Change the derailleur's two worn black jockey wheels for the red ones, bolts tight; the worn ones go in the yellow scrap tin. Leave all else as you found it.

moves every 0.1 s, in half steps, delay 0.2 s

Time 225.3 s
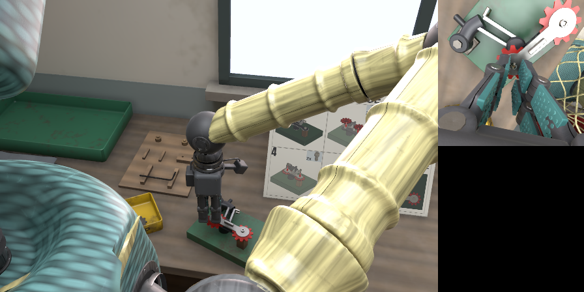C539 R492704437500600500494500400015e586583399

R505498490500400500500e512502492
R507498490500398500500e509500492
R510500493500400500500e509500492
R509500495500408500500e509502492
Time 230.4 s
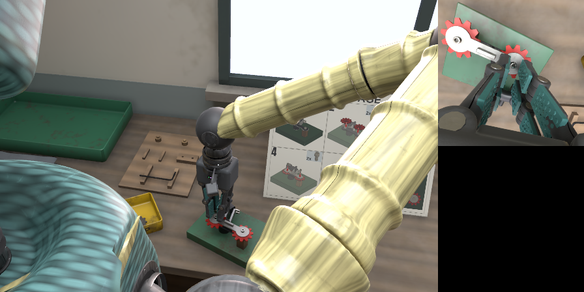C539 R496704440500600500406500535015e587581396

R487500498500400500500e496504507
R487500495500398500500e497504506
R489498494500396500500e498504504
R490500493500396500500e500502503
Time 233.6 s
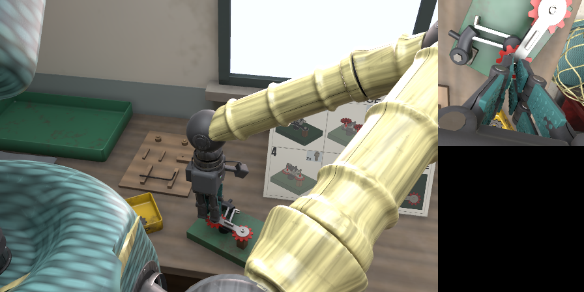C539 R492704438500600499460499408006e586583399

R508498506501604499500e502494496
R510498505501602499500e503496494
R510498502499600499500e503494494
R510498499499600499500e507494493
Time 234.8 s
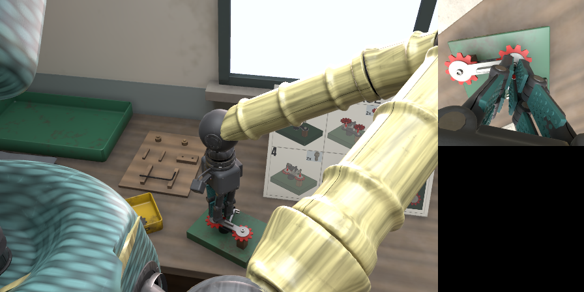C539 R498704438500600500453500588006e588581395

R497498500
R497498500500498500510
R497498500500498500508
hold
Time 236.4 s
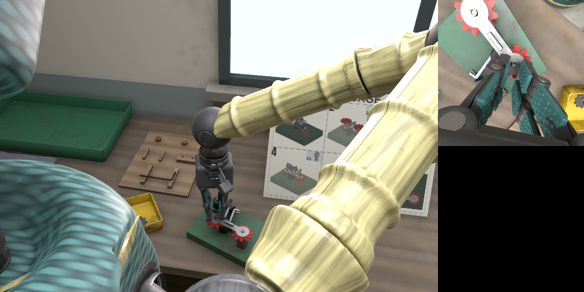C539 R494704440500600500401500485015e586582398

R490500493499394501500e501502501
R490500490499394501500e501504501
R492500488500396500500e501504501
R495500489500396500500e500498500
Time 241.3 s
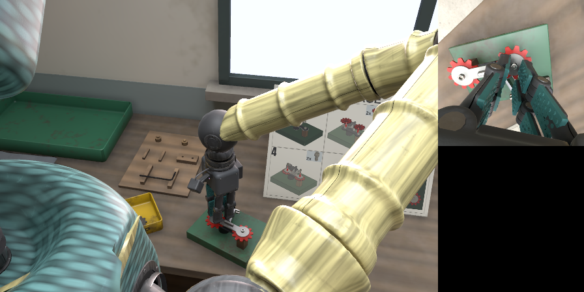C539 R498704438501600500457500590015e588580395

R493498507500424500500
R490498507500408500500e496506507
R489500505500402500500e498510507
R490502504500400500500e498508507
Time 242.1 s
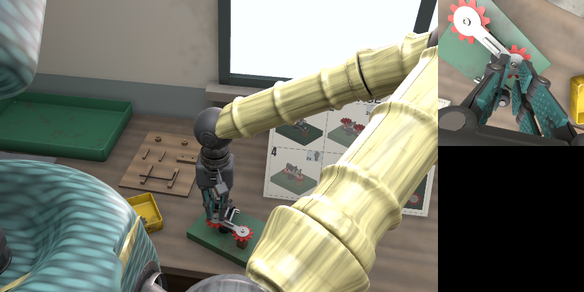C539 R495704440500600500400500503015e587582397

R490500493499396501500e498504504
R492500491500394500500e500502503
R493500490500394500500e503502500
R495500489500396500500e500502500
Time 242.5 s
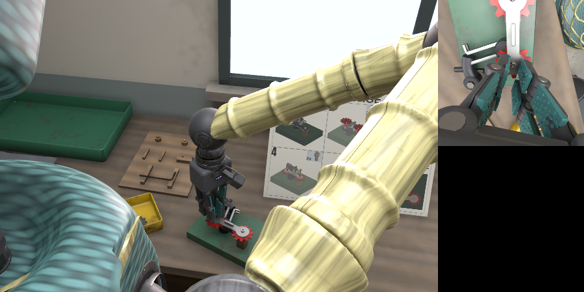C539 R493704439500600500427500431015e586583399

R496500487500398500500e506502497
R499498487500398500500e509502495
R503498489499398501500e507500493
R505500490499398501500e507500493
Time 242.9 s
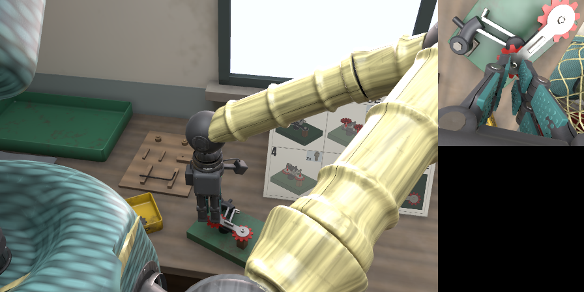C539 R492704436500600500499500400015e586584399

R505500490500400500500e512502492
R507500490500400500500e509502492
R510500493500402500500e509500492
R510500496500410500500e509500492
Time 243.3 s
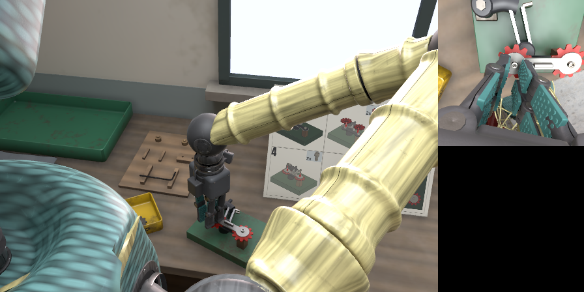C539 R492704434500600500562500422015e588584397

R506502497500426500485e506498494
R503502497499460501500
hold
R497498500500500500500
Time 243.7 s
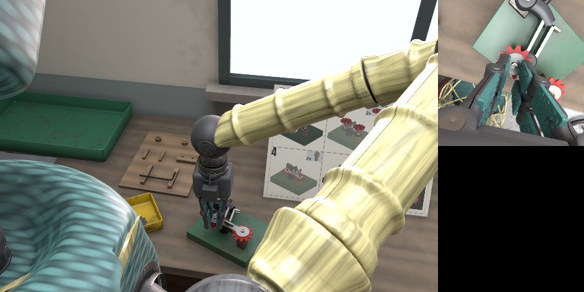C539 R494704433500600500598500481015e590584395

R497498500500510500500
R493498501500540500500e497500503
R489498503501572499500
R489498505501590499500e490498510
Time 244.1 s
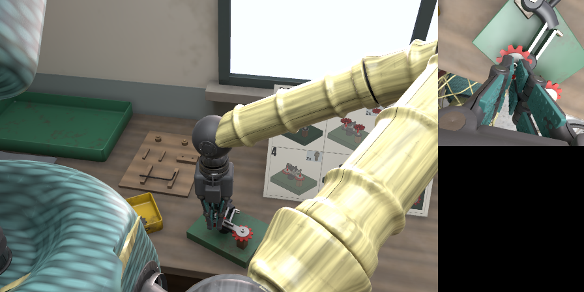C539 R495704433500600500600500491006e590584395

R488498508500598500500e496504507
R490498510501602501500e493504507
R493498510503602500500e494500506
R494498511501600499500e498500504
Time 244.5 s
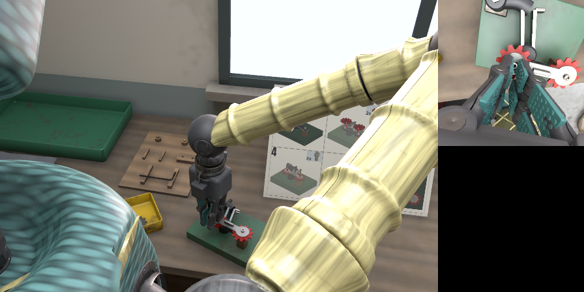C539 R493704434501600499573499432006e588584397

R497498511500600500500e496500504
R500498511501602499500e493496504
R503498511501604499500e496496501
R504498510501604499500e497496500
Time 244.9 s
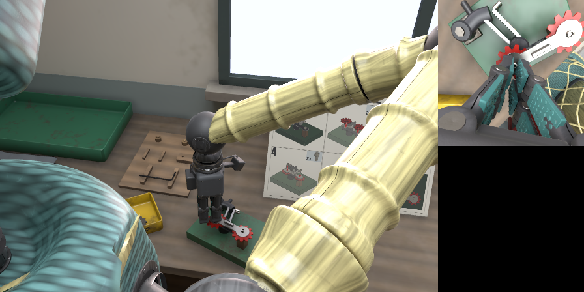C539 R492704436500600499504499400006e587584399

R507498510501606499500e499496499
R508498509501606499500e500496497
R508498506500604500500e502496496
R510498505499602499500e500492497
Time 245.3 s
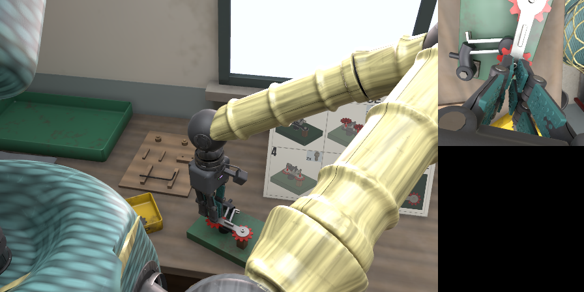C539 R492704439500600500431500428006e586584398

R511498500499600499500e503494494
R510498499501600499500e504496493
R510498496501602499500e504496493
R510498493499602499500e504494493
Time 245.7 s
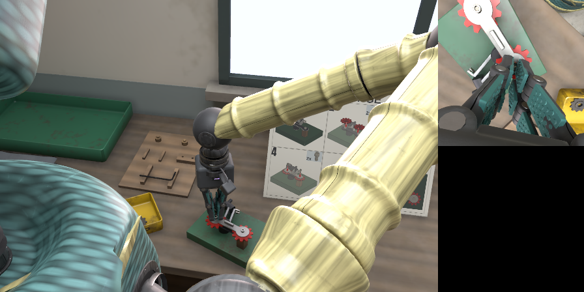C539 R495705440500600500400500498006e587583397

R509498492499600499500e504494493
R506498492499590499500e503496494
R503498492500578500500e503496494
R500498494500546500500
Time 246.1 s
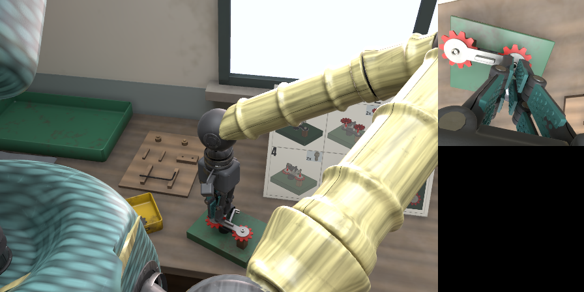C539 R498705439500600500427500569006e588582396

hold
R497498500499502501500
hold
R497498500500500500510
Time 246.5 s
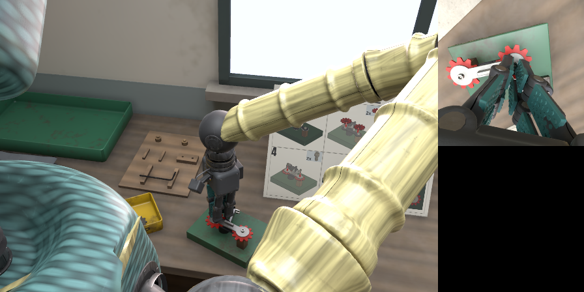C539 R498705438500600500457500590006e589581395

R497498500500498500508
hold
hold
R500500500500494500500
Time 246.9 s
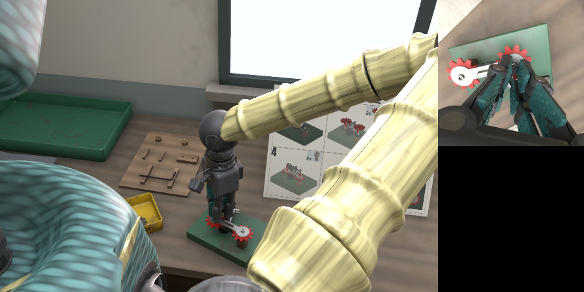C539 R498704438500600500458500591010e589581395

R497498503500466500500
R494496506500434500500e498504504
R491498508500414500500e498508507
R491500508500404500500e494506508
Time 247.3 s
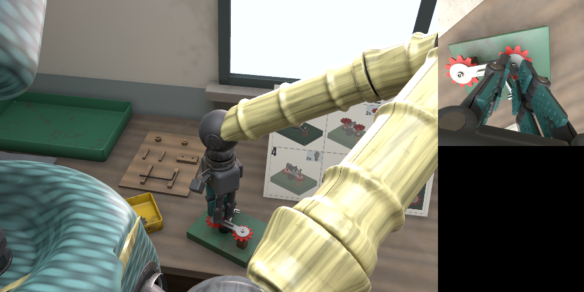C539 R498704438500600500447500585015e588581395

R489500505500400500500e494506508
R487500501500398500500e496506507
R487500501500398500500e496504507
R487500498500400500500e496504507
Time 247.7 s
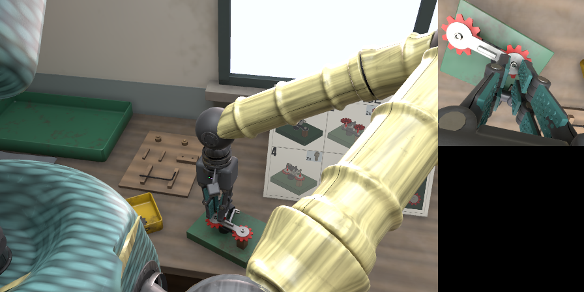C539 R496704440500600500405500530015e588582397

R489500497500400500500e497502506
R489500494499396501500e500502503
R489498491499394501500e497504503
R492500488500394500500e497502503
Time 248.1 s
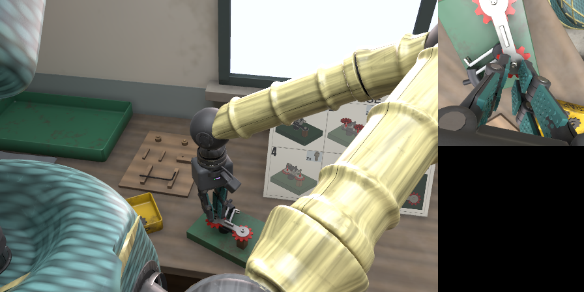C539 R493704440500600500411500454015e586583398

R493500487500394500500e503502500
R496500487500396500500e504502499
R500500489500398500500e503502497
R500500489500400500500e504500496
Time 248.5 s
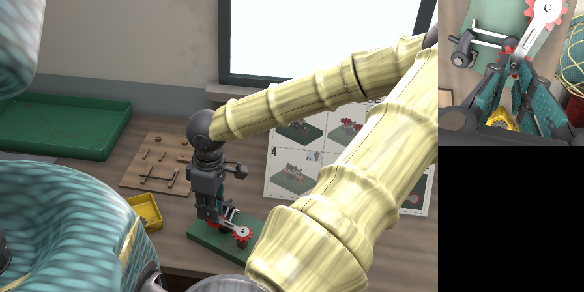C539 R492704438500600500463500407015e586584399

R503498489499400501500e509502492
R506498489499400501500e510502490
R509500492500400500500e509498492
R509500495500400500500e507498493
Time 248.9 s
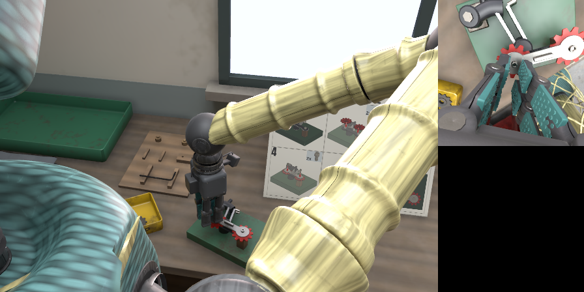C539 R492704435500600500548500412015e587584398

R507500496500406500500e507500493
R507502496500416500485e512504492
R506502497500446500500
hold
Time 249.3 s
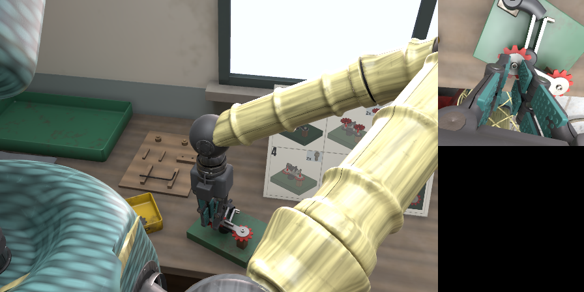C539 R494704433500600500595500468015e589584396

hold
R497500500500500500500
hold
hold
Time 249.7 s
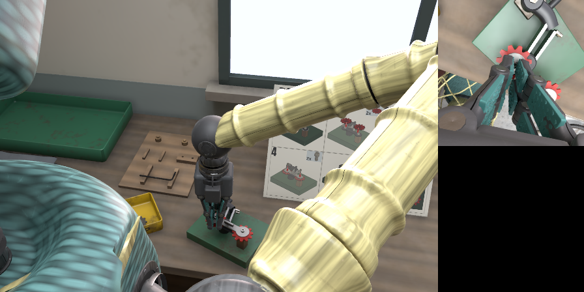C539 R495704433501600500600499492006e590585395

R494500500499532501500
R490500501499566501500e494500506
R489500503500578500500e491502508
R490500504501578499500e494502508
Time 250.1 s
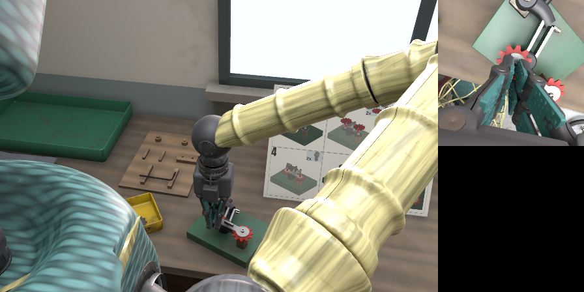C539 R494704433500600500597500475005e590584395

R491500505500578500500e497504506
R490502507501578501500e494502506
R493504510500578500500e497502506
R495502510500578500500e493502507
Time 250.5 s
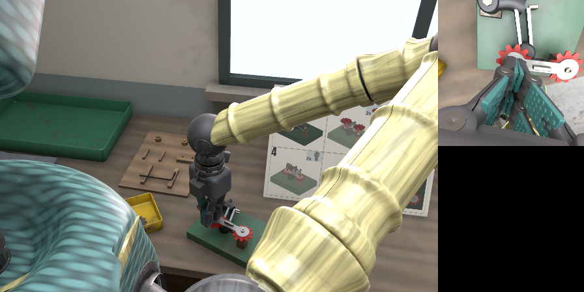C539 R492704434500600500566499425000e588584397

R495502510500578500500e494498506
R498502507500562500500e497500503
R498502504500530500500
hold
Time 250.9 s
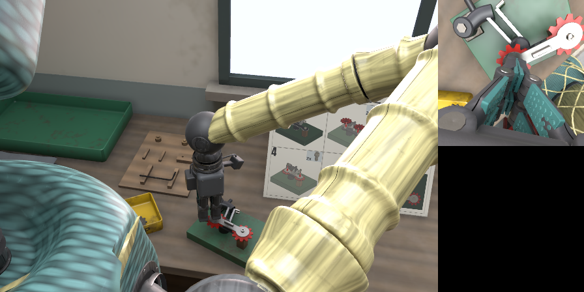C539 R491704436500600499514499401000e587584398

R500502500
R500500500500500500500
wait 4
R499500499500500500514
hold
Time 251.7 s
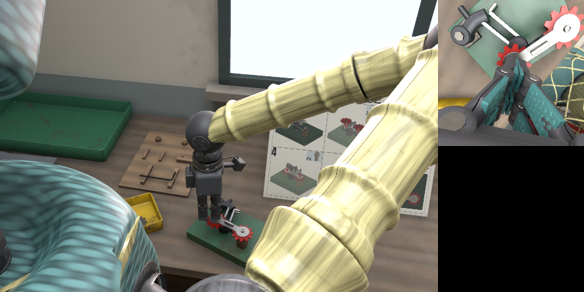C539 R491704436500600499506499400000e586584398

hold
R499502501
hold
R501502501
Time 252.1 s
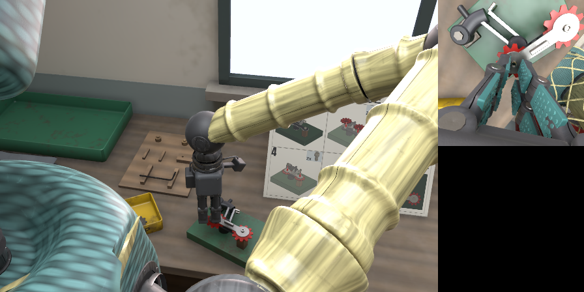C539 R491704436500600499506499400014e586584398

R503504500
R500504500
hold
hold
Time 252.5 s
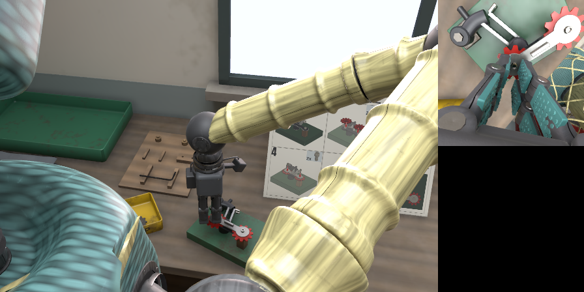C539 R492705436500600499506499400014e586584399

R500502500501500501486
hold
hold
hold
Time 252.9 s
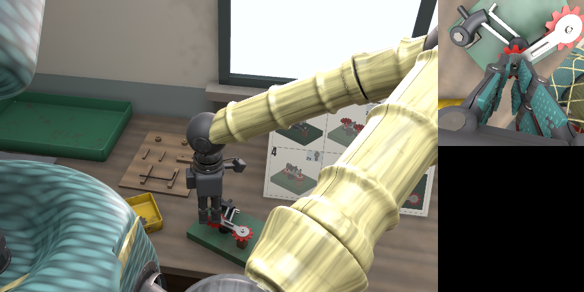C539 R492705436500600500506500400014e587584398

hold
hold
R500500503500518500500
R500500506500542500500e499502501
R500500508501560499500
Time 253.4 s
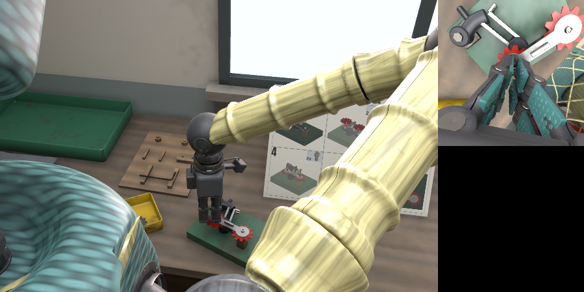C539 R492705436500600500504500400007e587585398

R501500510501572499500e497500503
R503500509500576500500e500502500
R504500510500576500500
R505500509501578499500e501500499
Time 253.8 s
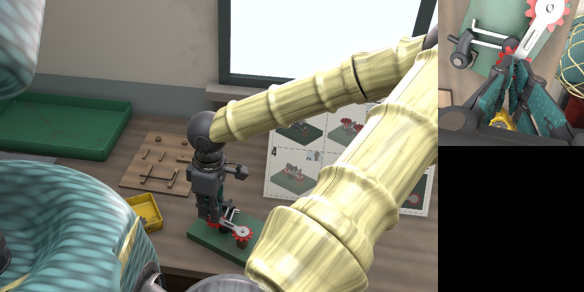C539 R492705438500600500463500407007e586584399

R507500507501578499500e503502497
R508500506500576500500e500498497
R507500504500574500500e504500496
R506500503501556499500
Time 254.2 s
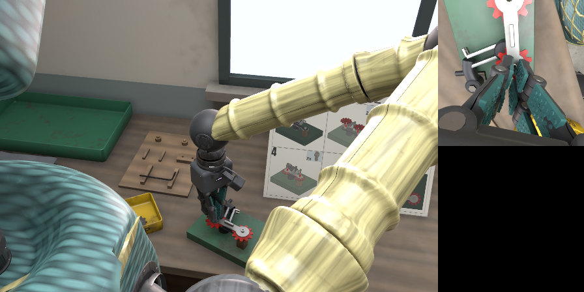C539 R493705439500600500413500450006e587584398

R500500500500496500500
hold
hold
hold
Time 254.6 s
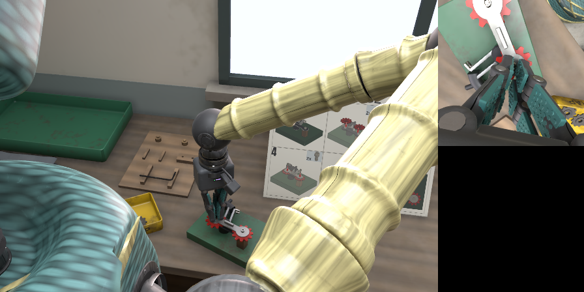C539 R494705440499600499405499469006e587584398

hold
R500500500500500500510
R500500500500500500508
hold
hold
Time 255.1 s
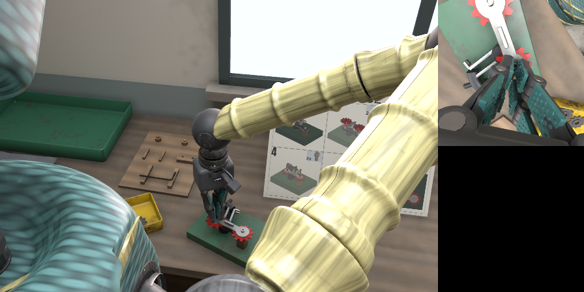C539 R494705440499600499405499468006e587584398

hold
R497492500
R497480500500500500540e504494493
R497472503501498499540e503490492
R493470507504492499540
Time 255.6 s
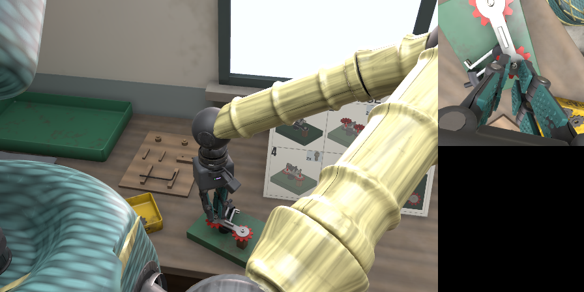C539 R494704440499600499405499468015e587583398

R477470522507484499540
R459476539510476496518
R446486554514464492500e445486544
R436494566519452491500e434492552
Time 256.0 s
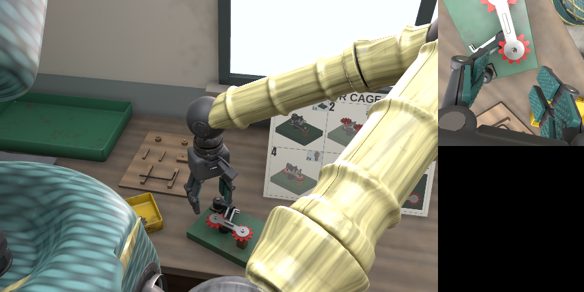C539 R492698442500600503408501462066e586580397

R432500570522448488500e425490555
R433506569522446485500e419492554
R433510566520446484500e417494552
R433512566522450482500e415496547
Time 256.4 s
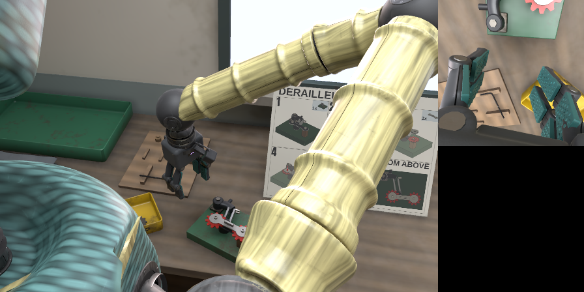C539 R477696458505598518429516431068e571577408

R439516561519456482500e420500543
R446520554515462483500e425504538
R458524543512470486500e438510531
R468528533510478490500
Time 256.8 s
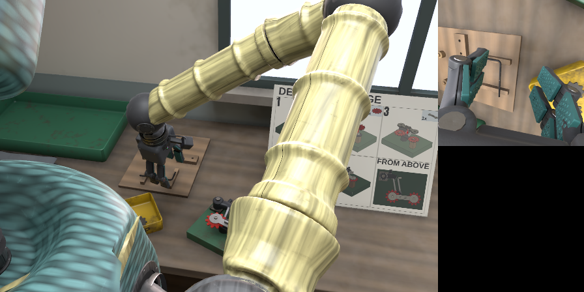C539 R463699472509594533461534414068e553576419

R480524522507486493500
R490520510504490496500
R497514503
hold
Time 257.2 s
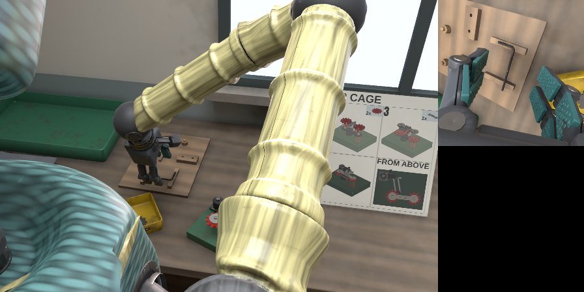C539 R457705478510591540477541412068e541579425

hold
hold
hold
hold
hold
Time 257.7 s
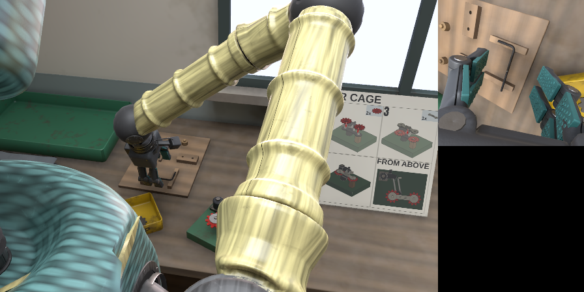C539 R456706478510591541478542412068e540580425

R501502499
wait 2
R497512508500500500460
R494524517501500499460
R492532518501500499460e488530514
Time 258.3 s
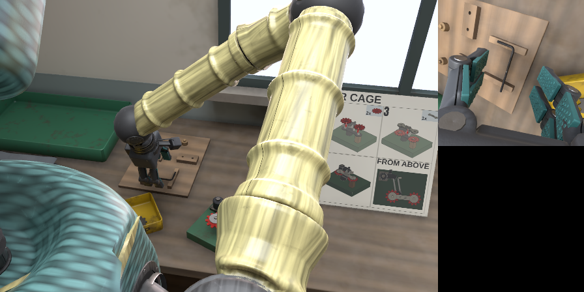C539 R457706478510591541478542412068e540580425

R492534518500500500460
R498532518
R501530516
R501526513
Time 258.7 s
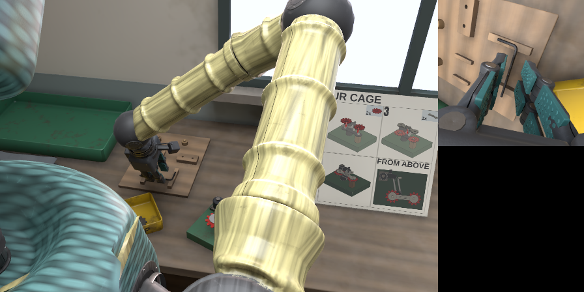C539 R455713482511591541478542412015e538586428

R501522507500500500488
R501510504
hold
hold
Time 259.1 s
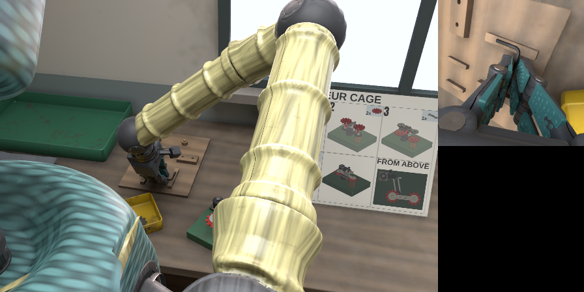C539 R456719485511591541478542412004e536590430

R500500500
R500490500
R500476497e513488493
R500462494497502503500
R503452489491504505500
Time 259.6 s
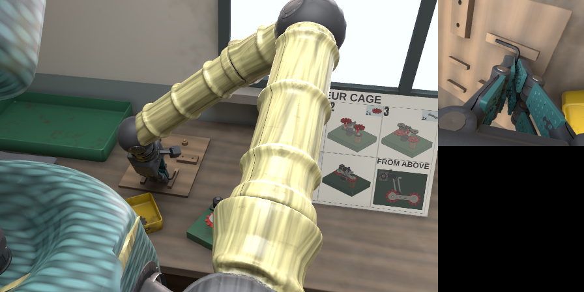C539 R456718485511591541478542412004e536589429

R512436478486504508500e543462473
R522422462481508512500e566460462
R541422442474512516500e588464450
R554428426467512518500e605474439
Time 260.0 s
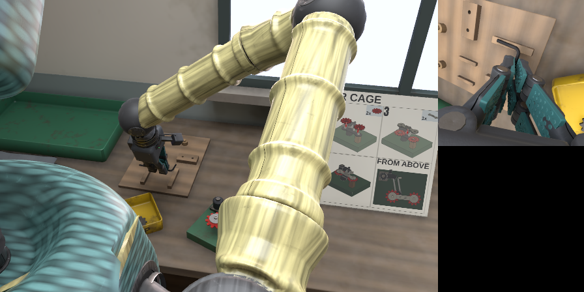C539 R458705481507594534474535410004e542583426

R564442417463514519500e612494435
R570454411461516517500e615508432
R573466409461516517500e611520431
R573474406459514517500e604526429
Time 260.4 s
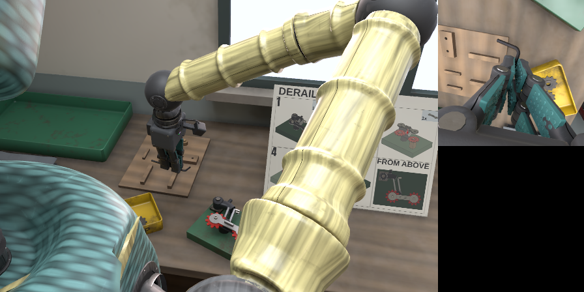C539 R470691465496599511461509408004e564577413

R573478406459514514500e598530426
R572482410461514512500e585528427
R566490418467510509500e574528433
R557496429474508508500e561526439
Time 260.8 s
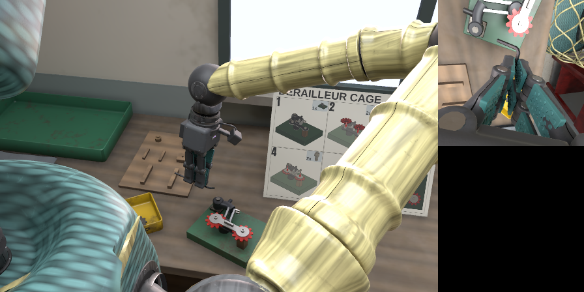C539 R486685444484597484452478415004e587582397

R547504442480506505500e545520452
R537512454483504502500e533520466
R522516471490502501500e519518482
R509518486494502500500
